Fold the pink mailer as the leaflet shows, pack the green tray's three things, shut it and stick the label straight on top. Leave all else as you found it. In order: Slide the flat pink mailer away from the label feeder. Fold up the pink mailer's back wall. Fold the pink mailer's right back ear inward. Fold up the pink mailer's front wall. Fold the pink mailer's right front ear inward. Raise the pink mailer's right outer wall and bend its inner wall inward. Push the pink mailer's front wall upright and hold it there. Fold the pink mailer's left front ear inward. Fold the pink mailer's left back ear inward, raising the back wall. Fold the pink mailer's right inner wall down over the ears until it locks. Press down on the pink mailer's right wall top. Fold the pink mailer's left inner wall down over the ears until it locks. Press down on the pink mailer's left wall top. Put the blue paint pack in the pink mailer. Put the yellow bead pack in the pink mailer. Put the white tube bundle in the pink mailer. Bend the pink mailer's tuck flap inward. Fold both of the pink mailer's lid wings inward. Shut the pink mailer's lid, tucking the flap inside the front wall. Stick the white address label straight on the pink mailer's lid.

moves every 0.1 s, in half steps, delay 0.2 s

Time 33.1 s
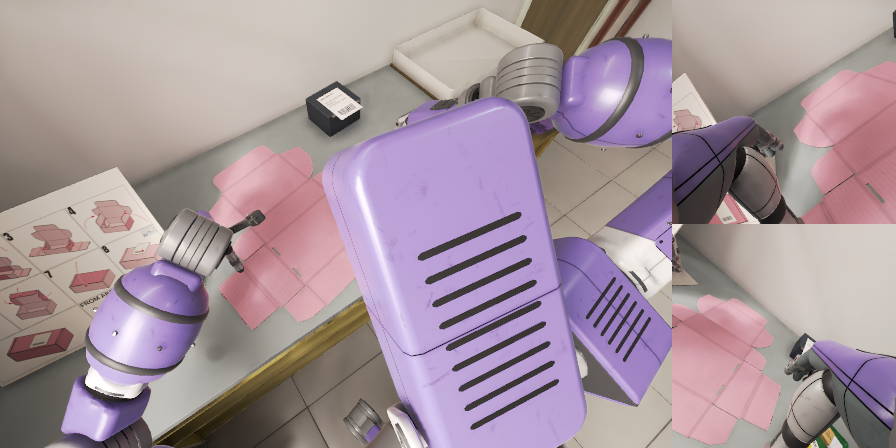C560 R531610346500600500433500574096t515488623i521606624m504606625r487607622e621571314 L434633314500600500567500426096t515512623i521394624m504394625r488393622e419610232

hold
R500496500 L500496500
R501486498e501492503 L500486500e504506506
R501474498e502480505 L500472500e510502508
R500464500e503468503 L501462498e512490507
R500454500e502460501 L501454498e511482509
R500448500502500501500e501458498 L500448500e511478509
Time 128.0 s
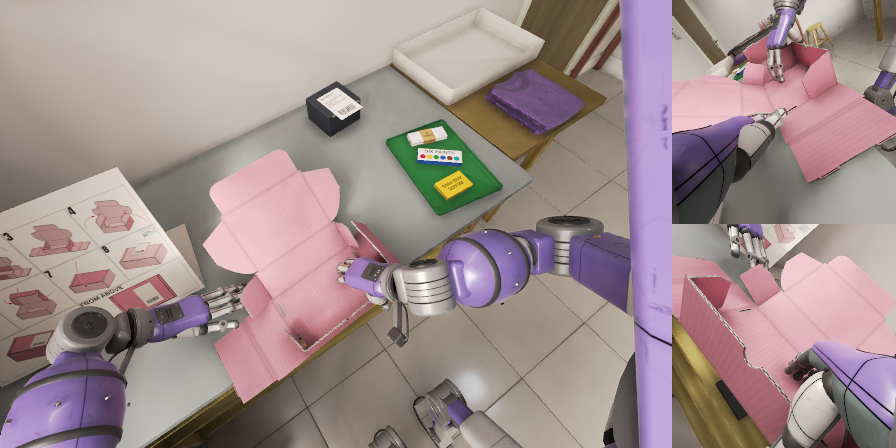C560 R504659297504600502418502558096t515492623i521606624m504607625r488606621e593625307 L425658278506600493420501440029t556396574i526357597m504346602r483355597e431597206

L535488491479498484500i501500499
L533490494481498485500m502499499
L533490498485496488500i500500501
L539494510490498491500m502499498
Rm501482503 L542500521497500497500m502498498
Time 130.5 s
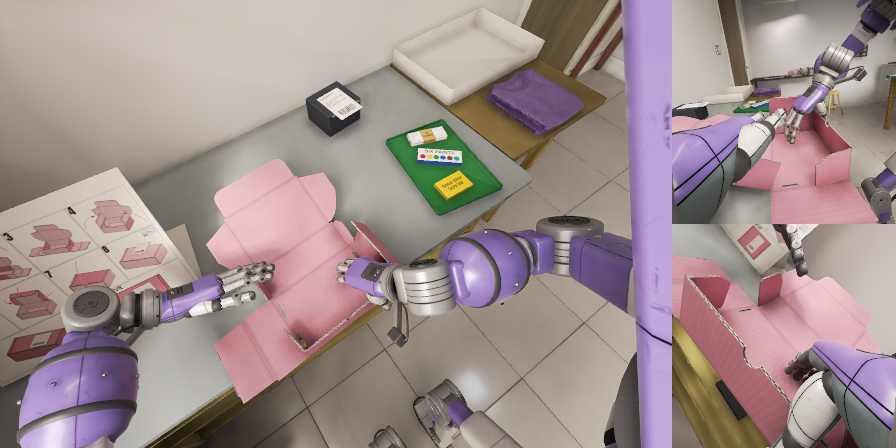C560 R504659297504600502418502558096t515491623i521606624m504606625r488606621e593625307 L445643282551584479433523430029t556396574i527357596m505347602r482355597e433600212

hold
hold
hold
Rm501482504
hold
hold
hold
hold
Rt500501500
Rm501483503
hold
hold
hold
hold
hold
hold
hold
Rm500483502
hold
hold
hold
Rt501500500m501483503
hold
hold
hold
hold
Rt499500500
hold
Rm501483504
hold
hold
hold
hold
hold
hold
hold
hold
Rm501483503
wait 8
Rm501483502
hold
hold
hold
hold
hold
Rm501482503
hold
Rm501482504
hold
hold
Rt499500500
hold
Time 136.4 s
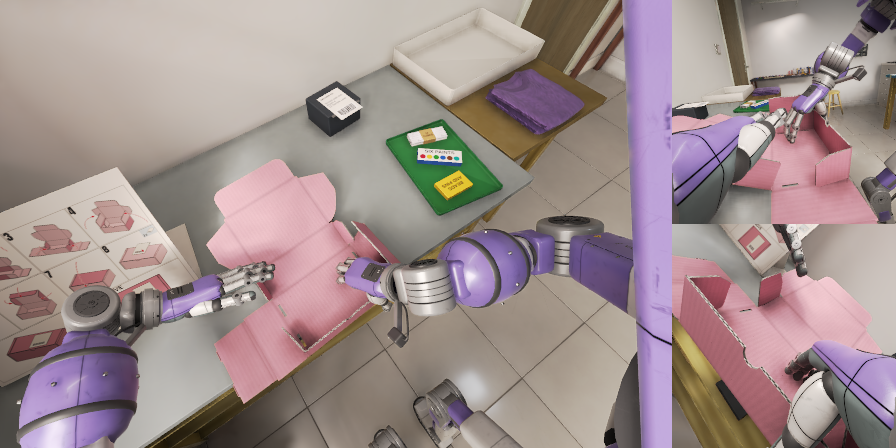C560 R504659297503600502418502558096t515492622i521606624m504606625r488606621e593625307 L445643282551584479433523430029t556396574i527357596m505347602r482355597e433600212

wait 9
Rm501483503
Rt500500501
hold
hold
hold
hold
hold
Rt501501500
hold
L507506506500498494500
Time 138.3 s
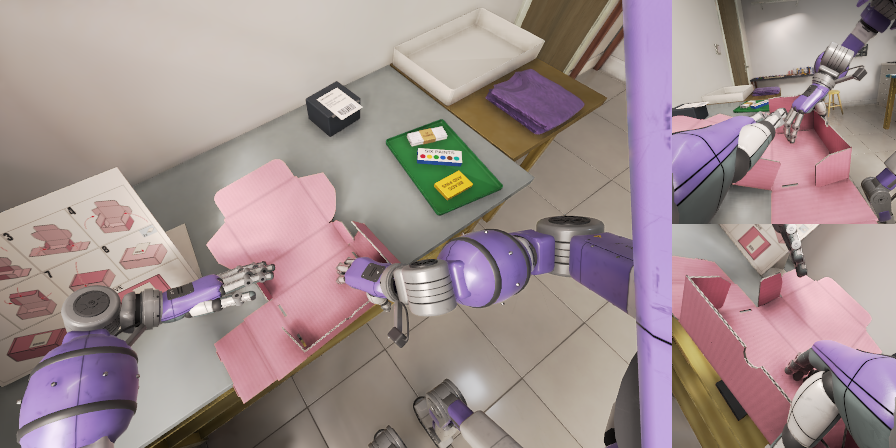C560 R504659297503600502418502558096t515491623i521606624m504606625r488606621e593625307 L445643282551584479433523430029t556396574i527357596m505347602r482355597e433600212

L519512515502494484500
L526518521504490478500
L525520523502488476500
Rt499500500 L521522522502488476500
L520524520505488474500e517524513
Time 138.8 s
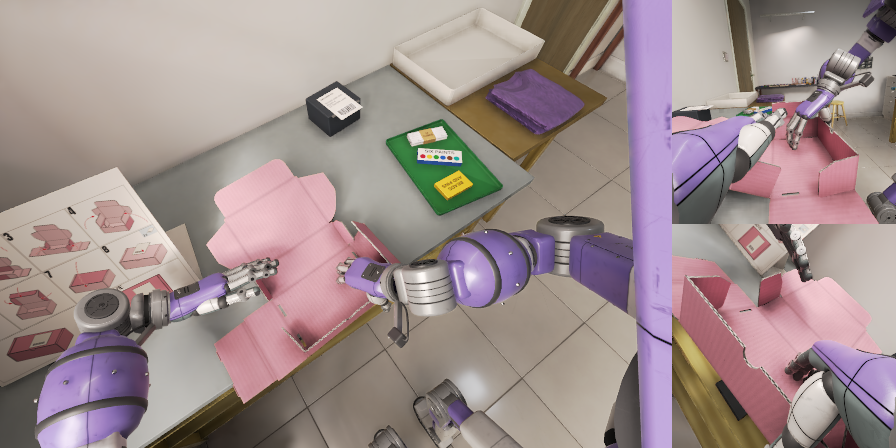C560 R504659297503600502418502558096t516492623i521606624m504606625r488606621e593625307 L449645284559579482438530427029t556396574i527357596m505347602r482355597e434603213

L512526518502488478500e516520517
Rm501483502 L504528517497490481500e518520527
L500530515492492482500
L498528514492492483500
L503524505493494488500
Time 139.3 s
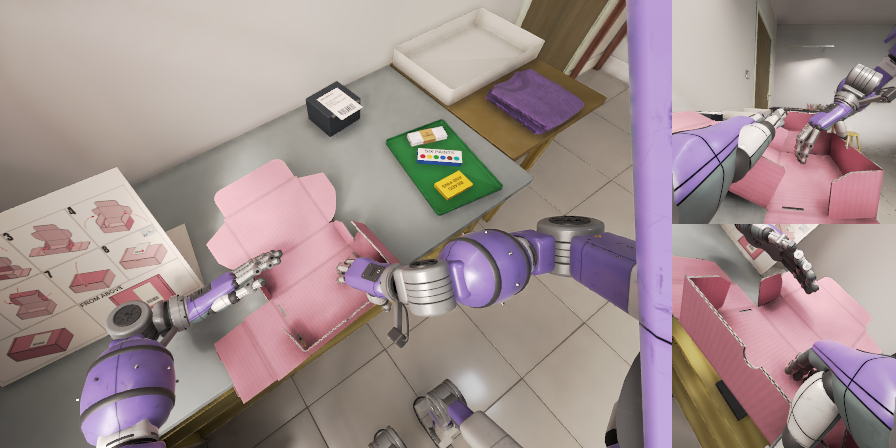C560 R504659297503600502418502558096t516491623i521606624m504606625r488606621e593625307 L454650289576564490454542422029t556396574i527357596m505347602r482355597e439610218

L511520490
Rm501483503 L516512479503500503500
L517502475513500512500
L520500472523500516500
Rm501483504 L522504471528500520500
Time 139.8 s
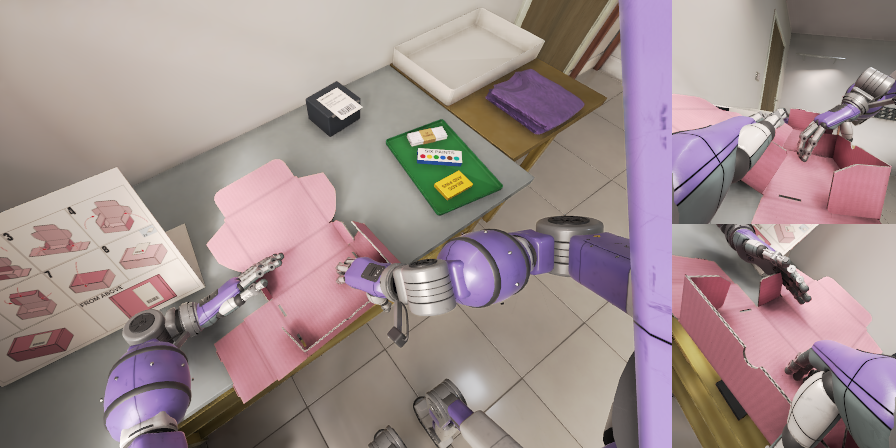C560 R504659297504600502418502558096t516491623i521606624m504606625r488606621e593625307 L456656289582557491461543419029t556396574i527357596m505347602r482355597e442613219

L524508473528500520500r501501501
L524514473528500520500e497498439
L521518474524500519500
L519518476519500515500
L516520479514500510500
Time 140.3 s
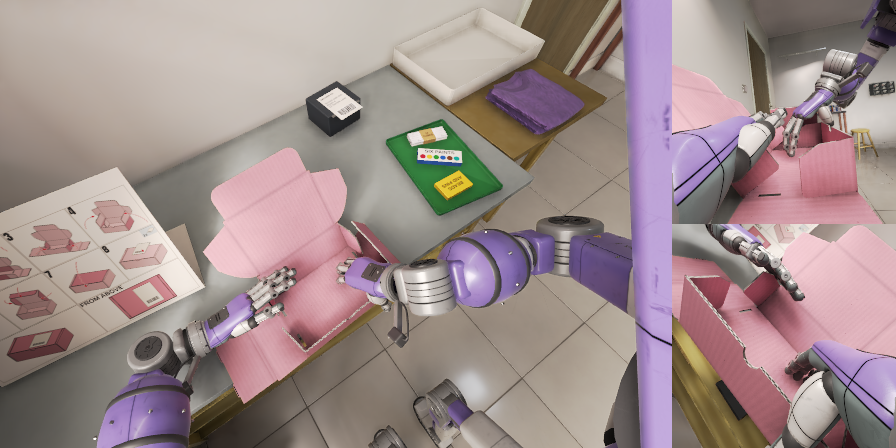C560 R504659297503600502418502558096t516491623i521606624m504607625r488606621e593625307 L461657282570571507452554431029t556396574i527357596m505347602r482355597e440614201

L515520481513500507500
L512522487512500509500
L506524493513500512500
L502522501515500512500
L501524504514500510500
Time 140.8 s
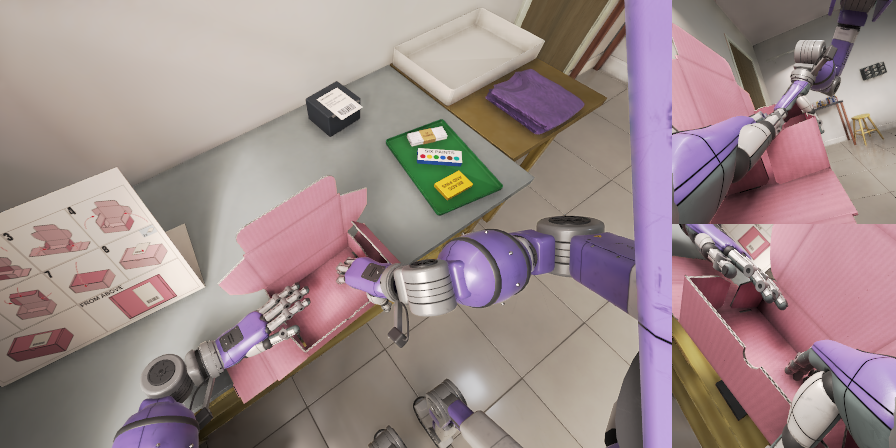C560 R504659297503600502418502558096t516491623i521606624m504607625r488606621e593625307 L465662277562577518446558439029t556396574i527357596m505347602r483355597e441615191

L503524505509502506500
Rt500498500 L504524501r500502502
Rt500497500 L504524499r499502503
Rt500497500 Lt503503503
Lt504504505
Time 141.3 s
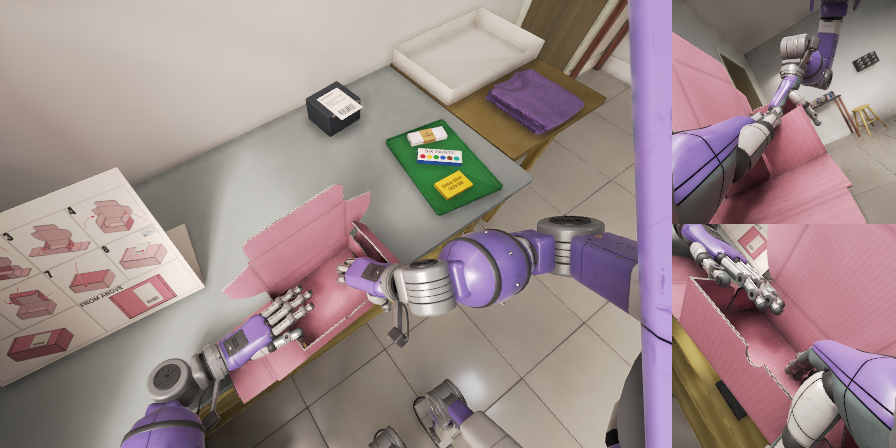C560 R504659297503600502418502558096t515491623i521606624m504606625r488606621e593625307 L465664278556578527442561446027t553393571i527357596m505347602r483354595e443616190

Lt504505506r499505506
Lt505505506
Lt505506506r499505506
R509528496 Lt506505505r499505506
R509518496
R509502496491498487500m500482503 Lt506506506
R512472495493486486500 Lt506506506r498505506
R514438493495474486500
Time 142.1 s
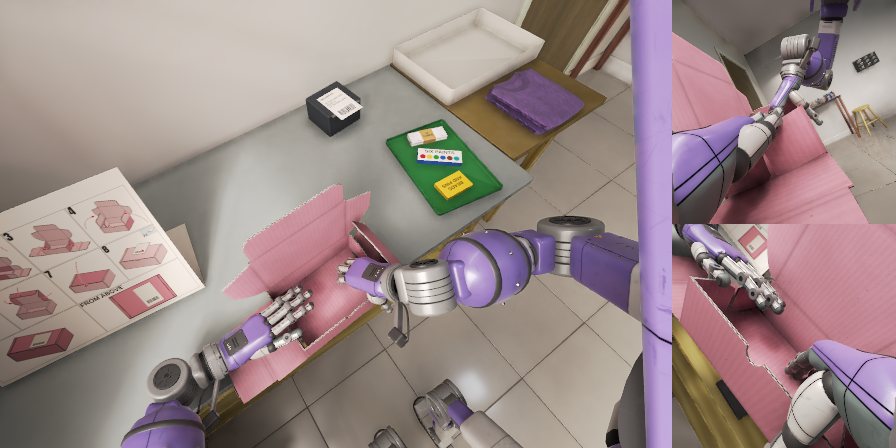C560 R504658297504600502418502558096t515488623i521606624m504607626r488606621e593625307 L465664278557578527442561446028t554394572i527357596m505347602r483354597e443617191

R510410501495472486500m500507499 Lt506507507
R505400505495474488500m500515498e467450547 Lr498504504
R502404507499474498500m500514497e479450542
R502418507502472507500m500508498
R504436507503470511500 Lt505507507
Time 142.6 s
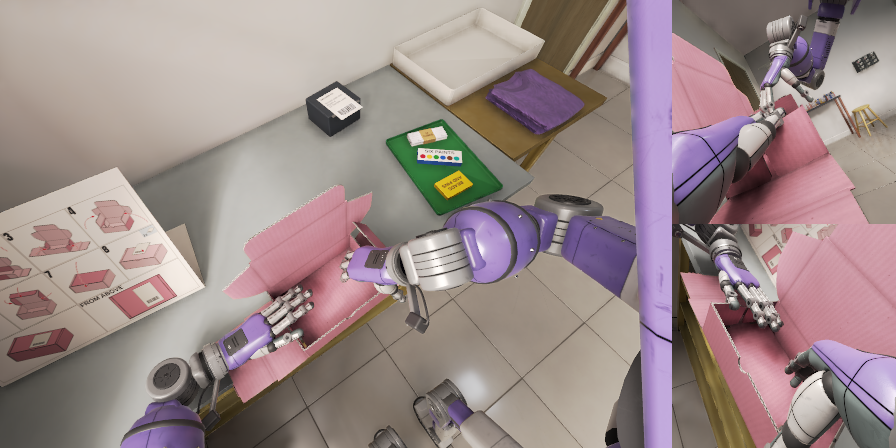C560 R508641296513599500409512541096t515488623i521606624m504598627r488606621e588617315 L465664278557578527442561446029t555395574i527357596m505347602r483356598e443616190

R505452512503470511500 Lr497503503
R522470528501468511500 Lt505506507r497502503
R540486543500464508500 Lt507507507r497502502
R554494555498462506500 Lt506507507
R556496564498462506500 Lr498507507
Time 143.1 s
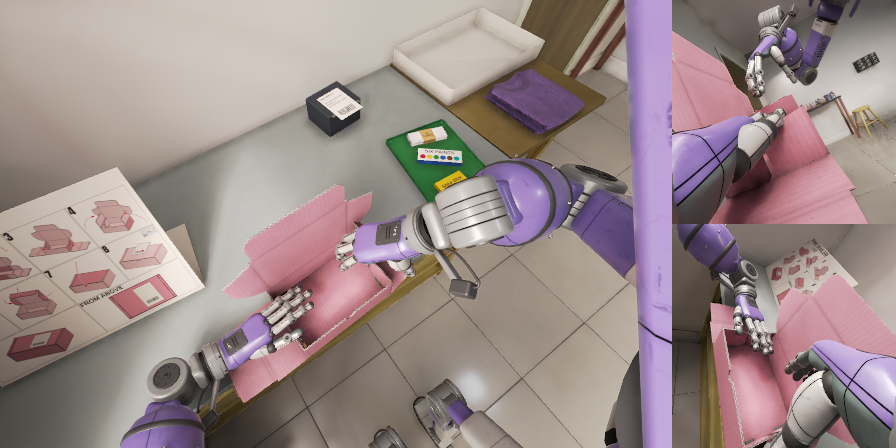C560 R510625300504600505401503514096t515488623i521606624m504606625r488607621e595608321 L465664278557578527442561446029t554396574i527357596m505347602r482356598e443616191

R554498572498462506500 Lt506507506r498503503
R553498576498462508500t500506502i500493502m500498500r500497500 Lt506506505
R537502555496472514500t500512501i500487502m500493500r500492500 Lt506505504r498502501
R517506529494484521500t500515501i500484501m500488500r500487500 Lr498502500
R506512516493492525500i500488500m500488500r500488500 Lt506505504r498502500
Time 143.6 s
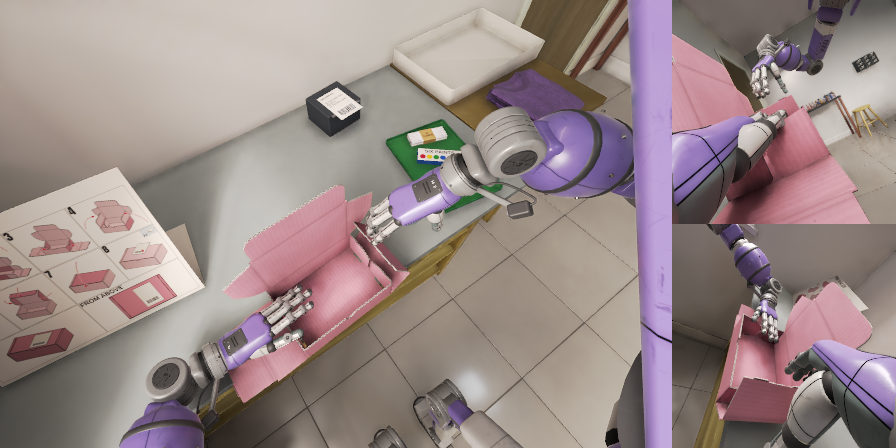C560 R525623316495600504402496478096t515489623i521605624m504606625r488606621e620596317 L465663278556578528442561447030t555397576i527357596m505347602r482356599e443616190

R504516517493494527500t499510500i500489500m500488500r500488500 Lr498502500
R504518517492492525500t499512500i500490500m500488500r500488500 Lr498502500
R504520517492492525500t500505500i500495500m500488500r500489500 Lr498502499
R501514513495496517500t500503500i500496500m500495500r500495500 Lr498501499
Rt500502500m500496500r500497500 Lt506506505r499503500
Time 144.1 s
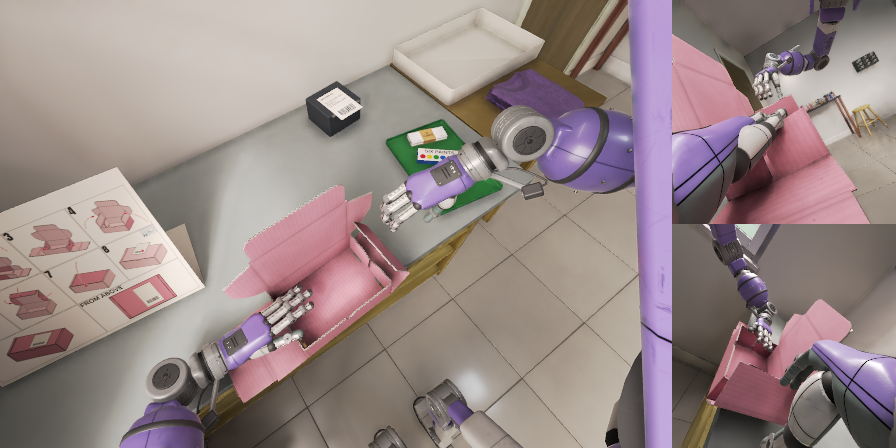C560 R527626322473596496409473469061t515509625i521583626m504587625r488586621e630595311 L465663278556578528442561447030t556396575i527357596m505347602r482355598e443616190

Lt506506505r499499497
Rt500501500i500498500 Lr499497496
Rt501509499i500494499m500496499 Lr500500501
Rt501517498i500490499m500494499 Lt505507507
Rt500499500i500502500m500501500 Lt505507508r500503505
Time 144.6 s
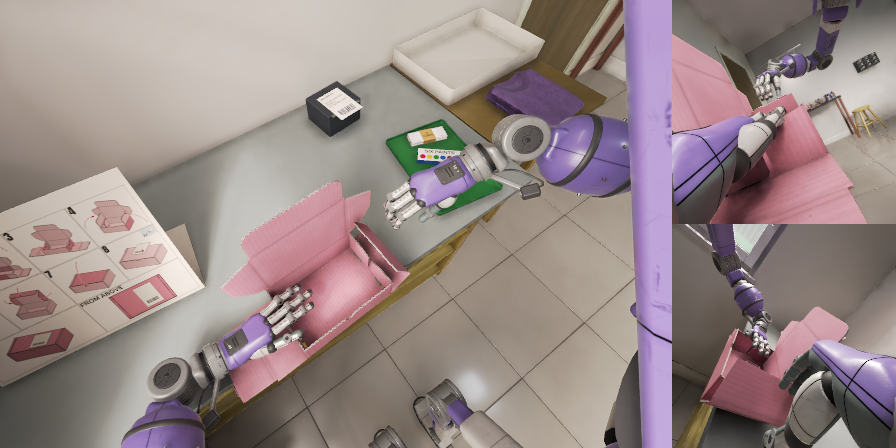C560 R527628323466594494412465468051t515513625i521579626m504580626r488580621e631596309 L465664278557578526442561445028t556395572i527357596m505347602r481354593e443617191

Rt499494500 Lt507508508r500503504
L505524495499500504500t508509508r500503504
R498506501499500502500t500498500i500501500m500499500r500498500 Lt506508508r500503504
R493530504495496513500m500499500 Lt504508508r499503504
R490554508489492526500r500499500 Lt502507508
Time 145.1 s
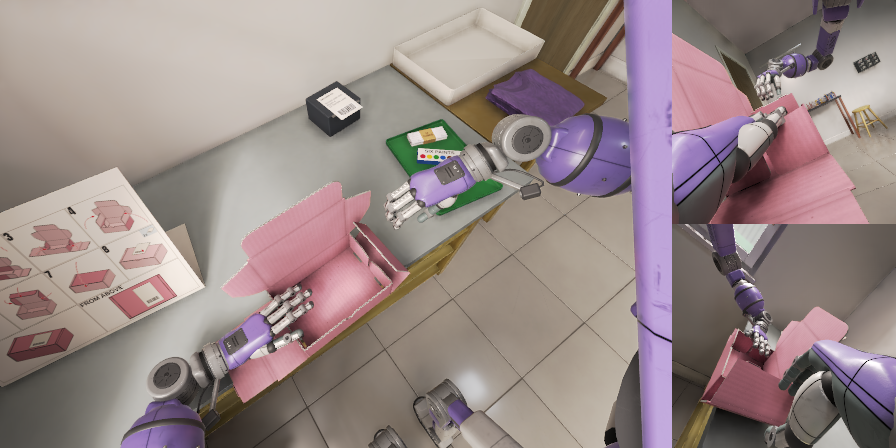C560 R527628323466594494412466468048t515516624i521578625m504579625r488580621e631596309 L465664278557578526442561445029t557396573i527357596m505347602r483355595e443616191

R486556507487490534500 Lt503507508r499503504
R481548501487490536500 Lt505507508r499501502
R477528494488488532500 Lt505507508r499501502
R474514489489486526500 Lr499502503
R467508485490486524500 Lt503506507
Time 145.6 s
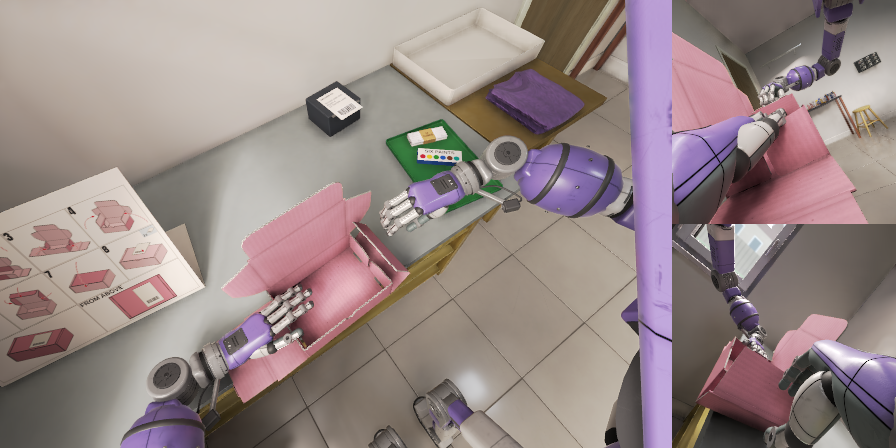C560 R523638324446582483425443467047t515516624i521578625m504578625r488578621e627610303 L465664278557578526443561445030t555397574i527357596m505347602r483355597e443616191

R459510481490484522500 Lt502506507r498503504
R449512472493478513500e439530511 Lt501506507
R440512468497476503500e434518522 L503528495t501505507
R449508472504484493500
R466504481510492486500 Lt501504507
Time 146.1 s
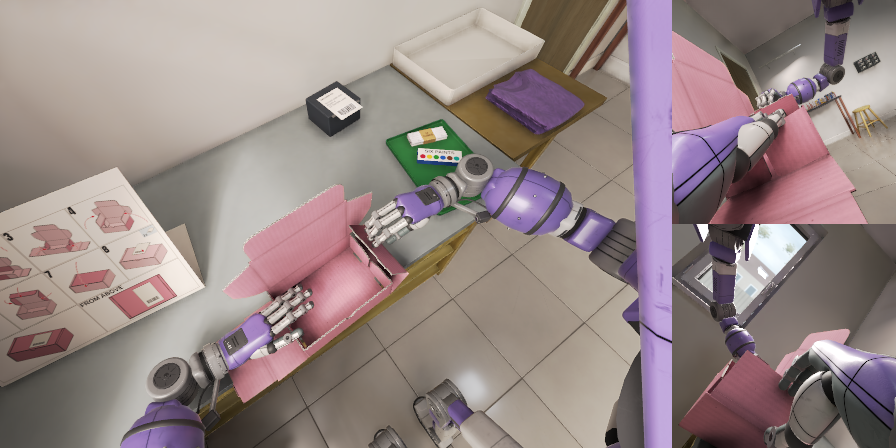C560 R513640318434567466444426463047t515516624i521578625m504578625r488578621e614622302 L465664278557578527442561445030t554396574i527357596m505347602r483355597e443616190

R478502488513496483500 Lt499504507
R484504492511496482500 Lt498504507
R487506493511498482500 Lt498504506r499503503
R489508495513500483500 Lt498504506
R491512496512502485500 Lt497503506r499502502
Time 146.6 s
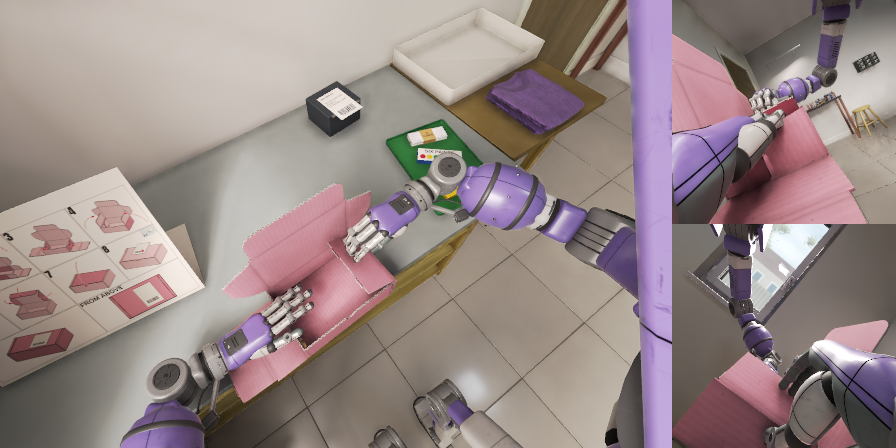C560 R505642313446577466440436452048t515515624i521578625m504578625r488578621e606621307 L465664278557578527442561446029t553396575i527357596m505347602r482355597e443616190

R493516496512502485500
R495526497513502481500 Lr500502502
R495532497514502479500 Lt496503506r500502502
R494536498513500481500t500501500m500499500
R493538496513500481500t500502500m500500501r500498500 Lr501501501
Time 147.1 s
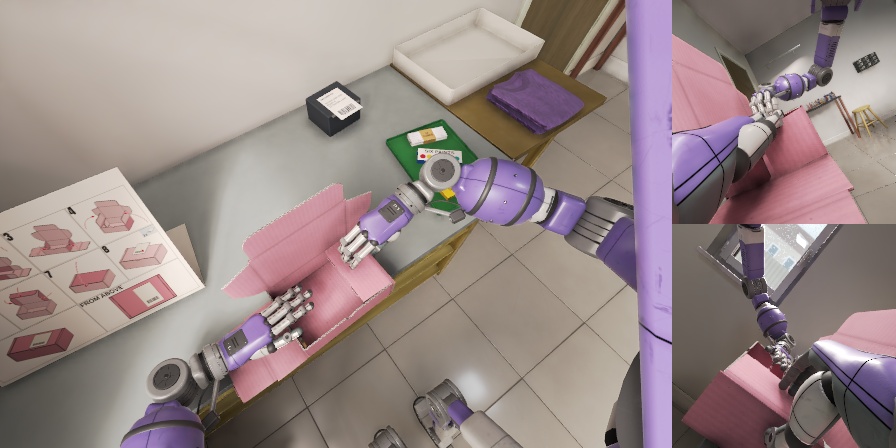C560 R504646312459588476430453446048t515515624i521578625m504579625r488578621e605618311 L465664278557578527442561446028t551395575i527357596m505347602r481356598e443616190

R494526498513500483500t500501500m500499500r499500500 Lt497503507
R496520499510502484500t500505500i500497500r500498500 Lr501502502
R498514499507502487500t500507500i500495500m500498500r500496500 Lt496503507
R501510502506500491500t500507499m500498500e497488510 Lt498504507r501501501
R501510504506500491500t501507499i500495500m500497500r500496500
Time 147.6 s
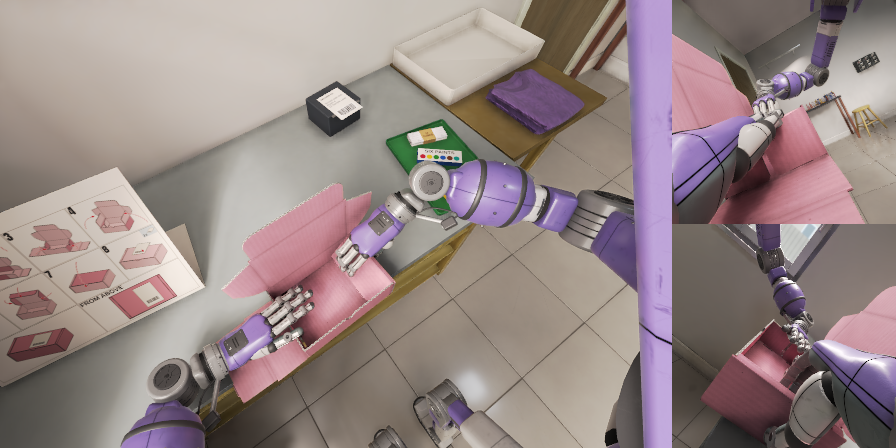C560 R503653311474596487424471442047t515517624i521579625m504578625r487577621e602616313 L466664278557578527442561446028t552395574i527357596m505347602r482356598e443616190

R501510504506500493500i500495499r500497500 Lt499505507
R501512502506500493500t501505500i500495500m500497500r500497500 Lt498504507r500500501
R503512503506500491500t500506499i500494499m500497499r500497500 Lt497504508
R501510504507500489500t500507499i500494499m500497499r500497500 Lt496503508r500501502
R501508504507502489500t500507499i500493499m500496500r500497500 Lt496504508
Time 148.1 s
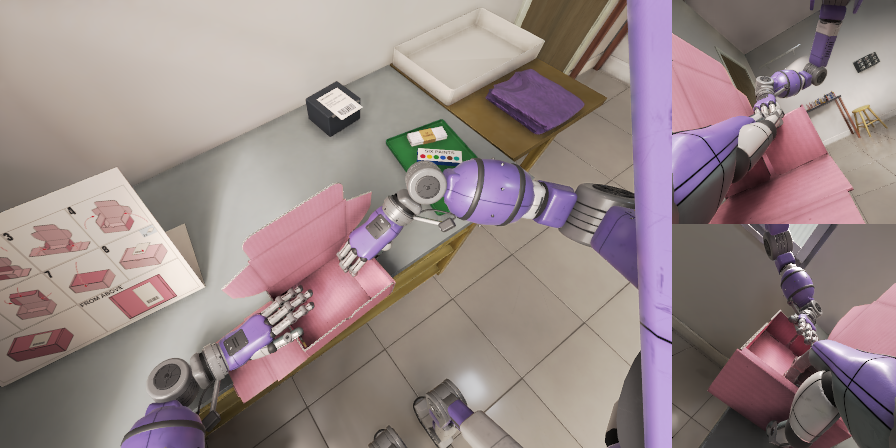C560 R505655312481598493422480441036t515523624i521574625m504575625r488572622e602614315 L465664278557578526442561445028t552395574i527357596m505347602r483356597e443616190

R501506504507502489500t500507499m500497500 Lt497505507
R503506505507500489500t500508499i500494500m500497500r500498500 Lt497504507
R501506504507500489500t501508498i500493499m500496499r500497500 Lt499505508
R501506502506500491500t501508498i500492498m500496499r500497500 Lt498504508
R503506503506500493500t501508498i499492498m500495500r500497500
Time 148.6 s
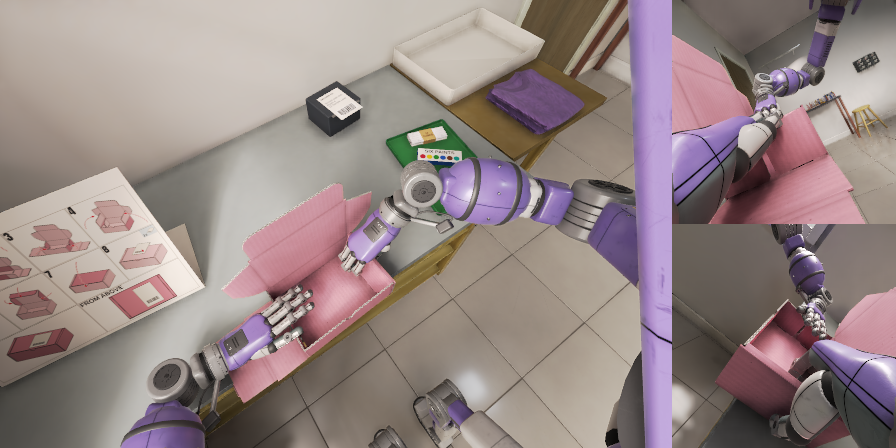C560 R506657313490599499420491441023t515531623i521568625m504570624r488568621e600613316 L465664278557578527442561446028t550395574i527357596m505347602r482354597e443616190

R503504505503500495500t501508498i499493498r500497500 Lt498505507
R503500505498500501500t501509498i500492499m500497500 Lt500505507r500503503
R503498505491500510500t501510497i500490497m500496498r500497500
R505498505490500516500t501511497i500488497m500495499r500496499 Lr500503503
R502496507487500517500t501512496i499487496m500494498
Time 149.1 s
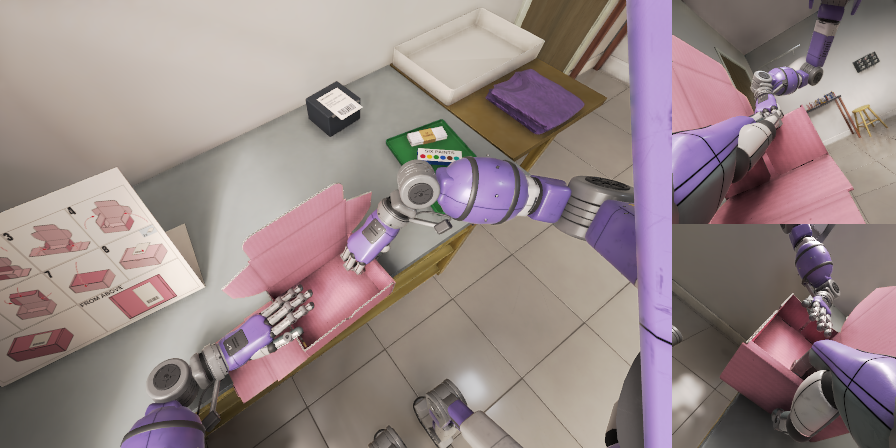C560 R507657314494600502419497441013t515536622i521564624m504565624r488564622e599612317 L465664278557578527442561446028t551395574i527357596m505347602r483355597e443616190

R502494507490500514500t501513496i499486496r500495498
R500496506493500511500t501514495i499486495m500494498 Lt499505508r499502502
R501496504494500509500t502515495i500486495m500493498
Rt502515494i500486495m500493498r501496499 Lt498505508
R498500501503500497500t502516494 Lr499500501
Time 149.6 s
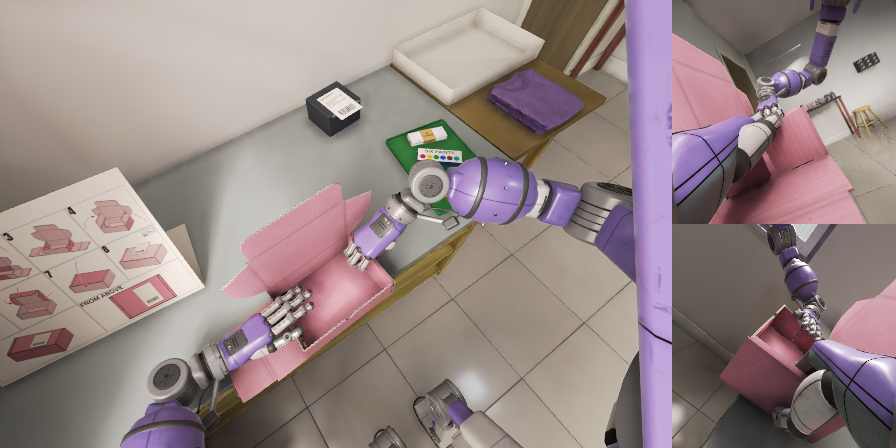C560 R507656314482598494421482441007t515539622i521560624m504562624r487562621e603613315 L465664278557578527442561446028t552395574i527357596m505347602r483356598e443616190

R494500500509500488500t502517493i499485494m500493497
R494504498513500483500t502519492i499485494r500496499
R495506497513502483500t502521491i499484494m500493497 L503528497t498504507r499502502
R494504498507502489500 Lr499503503
Rt502523490i498484494m501493498r500497499 Lr499502502
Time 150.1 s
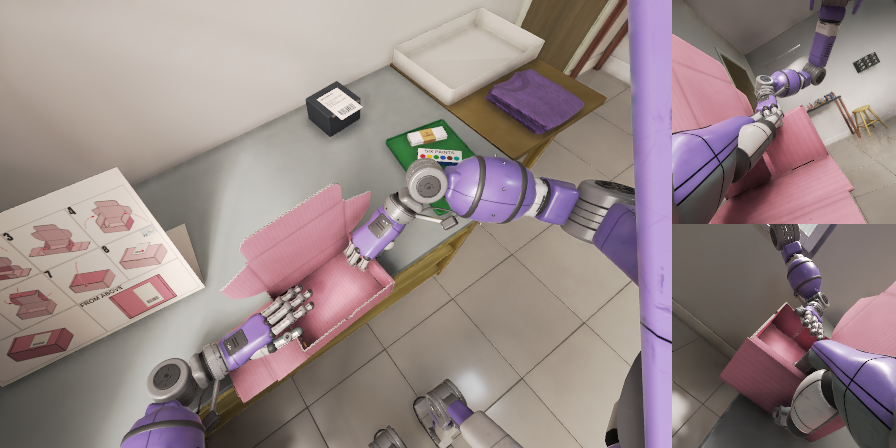C560 R507656314488599498420489441004t515540622i521558624m504559624r488560621e602613316 L465664278557578527442561446028t551395575i527357596m505347602r482354597e443616190

Lr500502502
R498502499500500500500 Lr500501502
hold
R498502499501500498500
R496504499507500487500 Lr500504504
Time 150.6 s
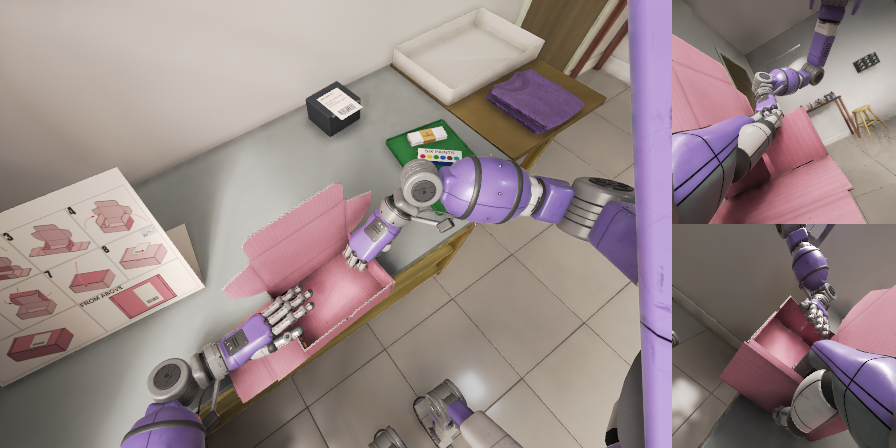C560 R507657314492600501419495441004t515539623i520557624m505558624r487559621e600612317 L466664278557578527442561446028t550395575i527357596m505347602r482354596e443616190

R495506497516500479500 Lt499504506r500505505
R493510496519502474500
R493512496520502472500 Lr500501501
R494516498520502472500t504526488i501486494 Lr500501501
R494518498517502473500 Lt499504507
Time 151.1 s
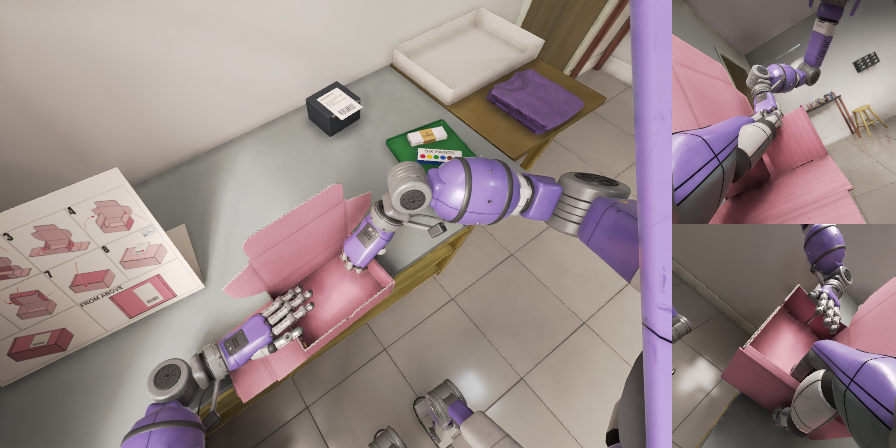C560 R507657314507599512419513442004t514538623i519556624m505557623r487557620e595611319 L466664278557578527442561446028t550395574i527357596m505347602r482357599e443616190

R498516499511502482500 Le515518500
Ri499489496m500497499r500499500 Le527532499
Lr500501502e537542501
Le540542504
Lr500501501e544544507
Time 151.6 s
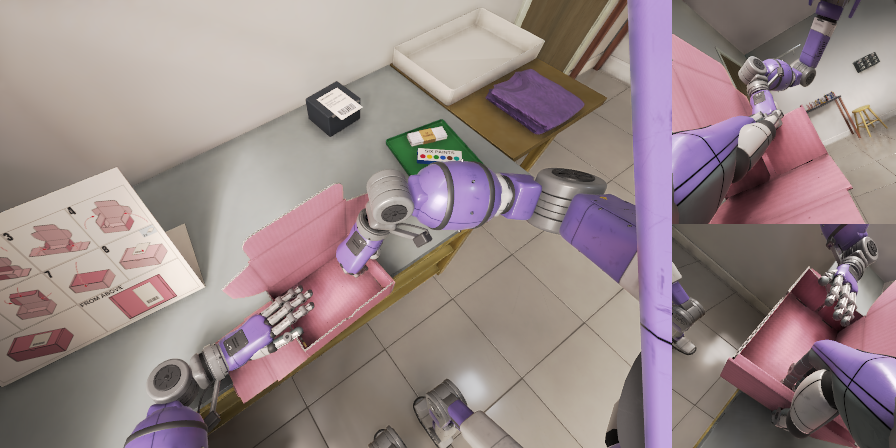C560 R506657313521595522422530445004t515536624i522555623m505556623r488556620e586610320 L466664278557578527442561446028t550394574i527357596m505347602r482356598e445619190

Le545544510
Le546542512
L504524499e547538516
L504508499r500501502e533524509
L503486497e510506494
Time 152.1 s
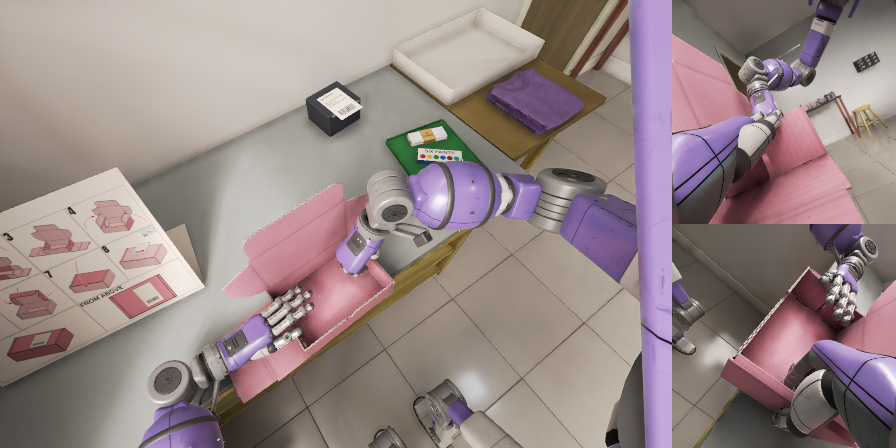C560 R506657313521595522422530445004t515536624i521555623m505556623r487556620e586610320 L465664278557578527442561446028t550394574i527357596m505347602r483356598e455629192

L497466489r500500501
Rt502529487i499490496r501498500 L487454478t499502504r500499499
L483460463496496509500t505499498
L482474448491492518500t506498495r500498497
L488484435486488523500t504498495r500498498
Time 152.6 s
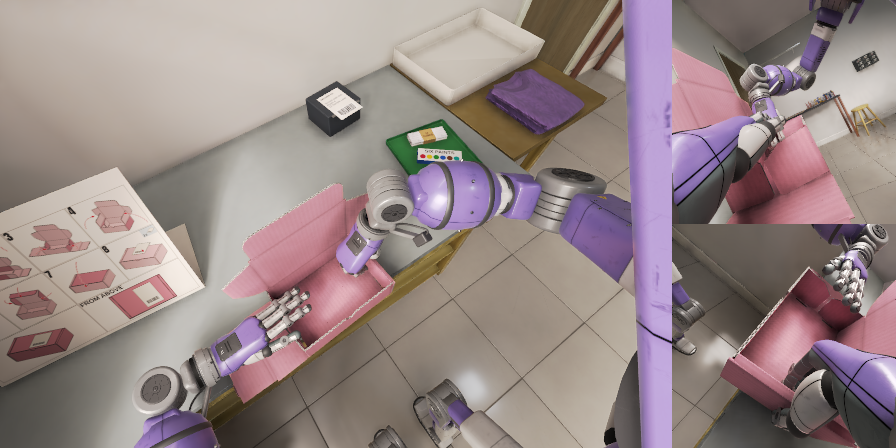C560 R506657313521595522422530445004t515536624i521555623m505556623r488556620e586610320 L464656274555580526441559444032t549399582i527357596m505347602r482356599e457630189

L492484428485488525500t501498497r500498497
L495484424485488525500t501499498
Ri499491496r500497499 L496486418484488523500t499499499
L497488417482486522500t498499499r499500500
L496488420482486522500r500500501
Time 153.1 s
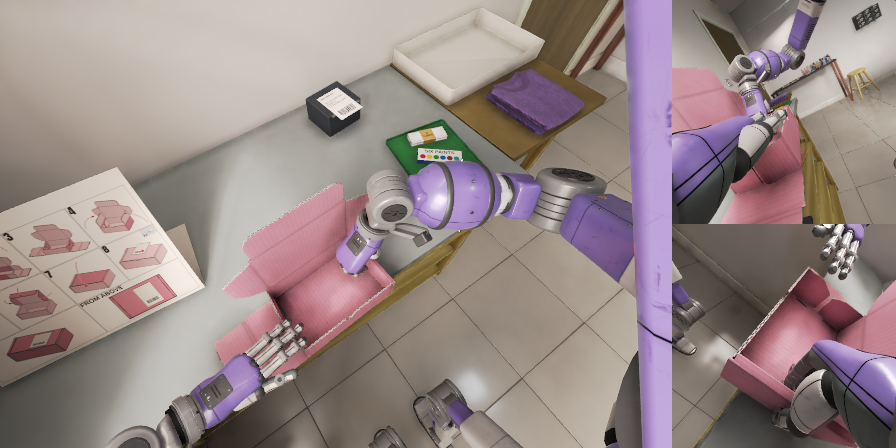C560 R506657313521595522422530445004t515536624i521555623m505556623r488556621e586610320 L461652255532593520437537431030t555396575i527357596m505347602r483355597e455620167

L493488424482486522500t502500499
L486492426480486520500
L479516430493482511500r500500499
L474550431510474501500r500501500
L477576438517470496500t501500500
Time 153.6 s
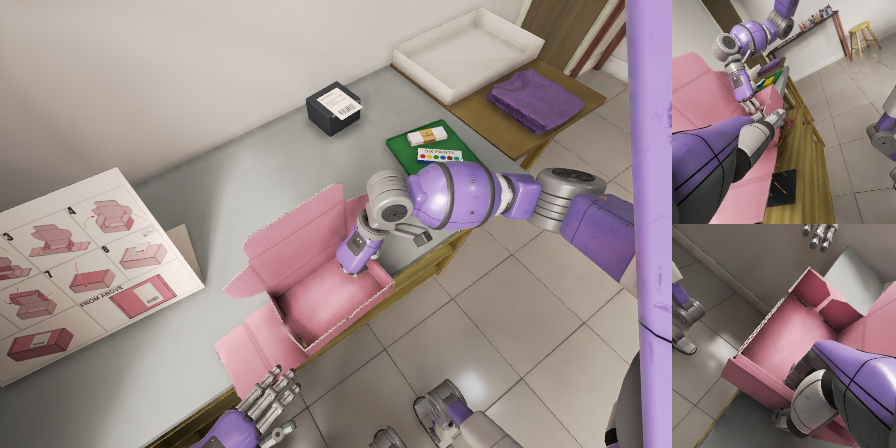C560 R506657313521595522422530445004t515536624i520555623m505556623r488555620e586610320 L457649233511599508443513419029t556396574i527357596m505347602r482355598e462607146

L482586450519470497500
L489586470515476498500t499500500r500499500
Ri500492497m500498499r500497498 L499574489509486498500t497499500
L502564501507492498500
L503558505507492498500t499500500
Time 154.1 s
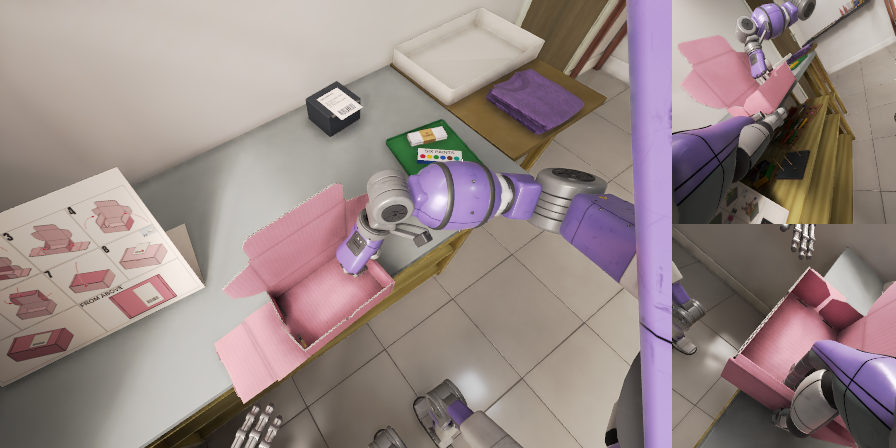C560 R506657313521595522422530445005t515536624i520555623m505556623r488555620e586610320 L453669221510596525464527411030t557396574i527357596m505347602r482354597e487615140

L489536526502494499500
L473514547
L471484542498500501500
L480458520498500501500
R502514501 L490438506495504503500r500503503
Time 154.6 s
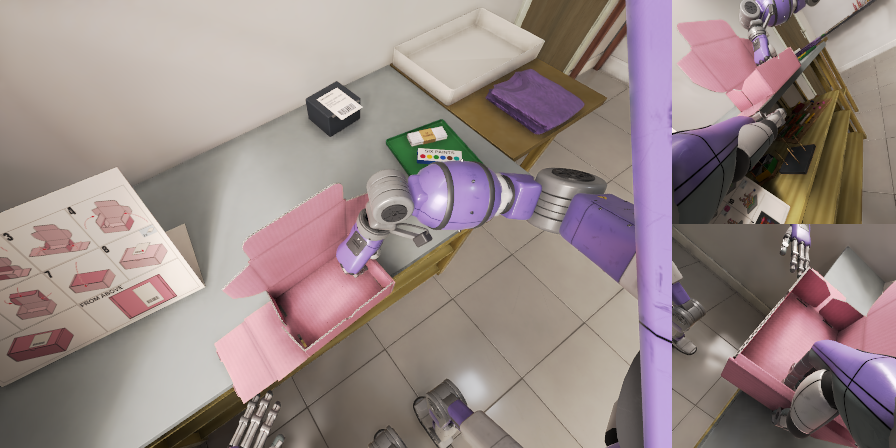C560 R506657313521595522422530445005t515536624i521555623m505556622r488555620e586610320 L450679228510595529469531410029t555396574i527357596m505347602r482355598e488622146

L495428505491512504500r500500499
L498416514491520504500
L507408522491526504500
L512418526491526504500m500498497
L514440526493522502500
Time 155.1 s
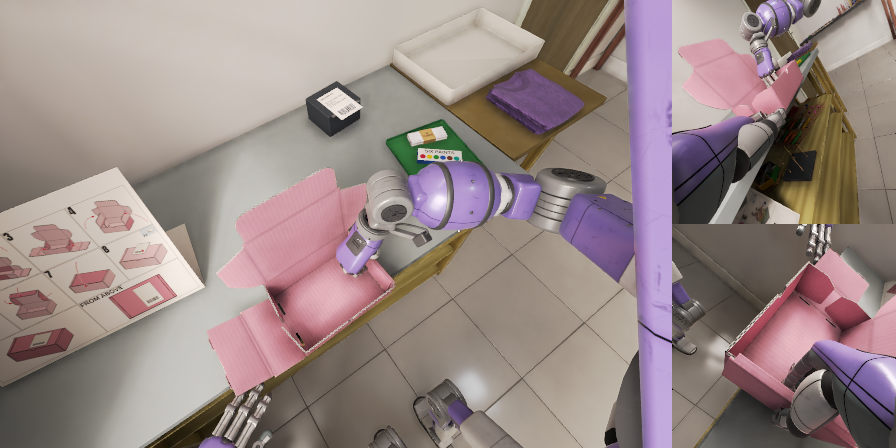C560 R506657313521595522422530445005t515536624i521556623m505557623r488555620e586610320 L448660230510597521459523412029t555396574i527357596m504348604r483355598e478616144

L513456528495520503500m500497496
L513464528495520503500m500497497
L513468528495520503500r500499500
Rt503528487i500492498 L515472529495520503500m500500501
L518474534497520503500m500501501r500499499
